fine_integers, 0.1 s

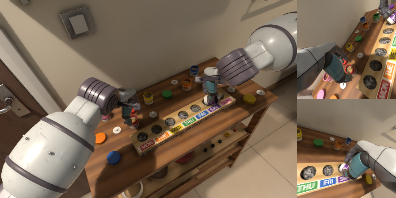R 607 -113 76, 1 0 -100, 86 -50 0, 32, tips 21 32 153, 30 84 154, 6 84 155. L 684 206 74, 0 0 -100, -82 57 1, 56, tips 21 -19 153, 30 -96 155, 6 -96 154. Camera 245 283 609, 65 -23 -73, -45 -89 -11
60674,-11314,7644,27214,15669,90,3225,2139,3156,15327,2956,8413,15439,565,8429,15453,68412,20566,7446,14478,-27847,-66,5612,2145,-1949,15277,2967,-9611,15482,598,-9591,15445

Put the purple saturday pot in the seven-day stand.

60280,-11643,8087,27893,14690,890,5081,2130,2095,15326,2956,9470,15438,565,9486,15454,68389,20561,7482,14478,-27849,-68,5621,2131,-1944,15272,2968,-9604,15485,596,-9583,15450
